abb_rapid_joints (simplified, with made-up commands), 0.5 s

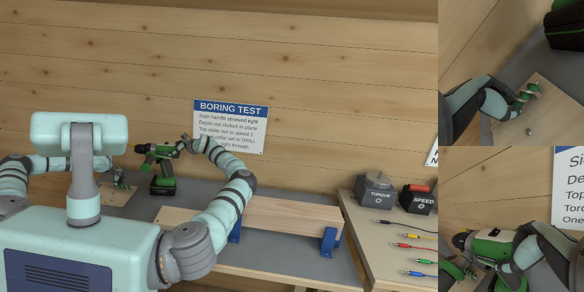R joints 96 44 -71 65 -71 36 -153, 695 10 217, -13 82 -55, 99 17 1, 53, tips 14 8 104, 18 73 105, 4 73 105. L joints 84 63 -80 87 75 -60 74, 657 254 27, -1 0 -100, -100 -1 1, 15, tips 13 -25 104, 17 -53 106, 3 -54 105. Torso joints 170. Base. Camera -345 -344 776, 89 12 -43, 16 -99 5
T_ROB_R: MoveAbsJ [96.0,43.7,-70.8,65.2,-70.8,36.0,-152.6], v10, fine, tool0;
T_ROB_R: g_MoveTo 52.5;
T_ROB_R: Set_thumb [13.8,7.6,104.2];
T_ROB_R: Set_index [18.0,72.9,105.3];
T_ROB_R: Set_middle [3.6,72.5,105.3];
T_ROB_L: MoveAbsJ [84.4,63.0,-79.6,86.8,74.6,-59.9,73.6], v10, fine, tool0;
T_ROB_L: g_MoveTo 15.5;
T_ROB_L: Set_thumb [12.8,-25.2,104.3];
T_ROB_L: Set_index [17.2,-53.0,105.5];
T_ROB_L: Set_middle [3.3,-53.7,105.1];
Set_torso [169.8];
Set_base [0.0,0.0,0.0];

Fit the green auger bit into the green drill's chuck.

T_ROB_R: MoveAbsJ [96.0,43.6,-70.6,64.9,-70.6,36.6,-153.4], v10, fine, tool0;
T_ROB_R: g_MoveTo 37.6;
T_ROB_R: Set_thumb [17.5,58.6,83.1];
T_ROB_R: Set_index [16.5,39.3,97.5];
T_ROB_R: Set_middle [4.2,55.1,101.5];
T_ROB_L: MoveAbsJ [89.6,68.8,-78.9,93.8,76.0,-66.0,63.8], v150, fine, tool0;
T_ROB_L: g_MoveTo 0.8;
T_ROB_L: Set_thumb [14.0,-37.1,101.0];
T_ROB_L: Set_index [16.9,-44.3,103.0];
T_ROB_L: Set_middle [3.5,-49.3,103.6];
Set_base [-0.1,0.0,0.0];
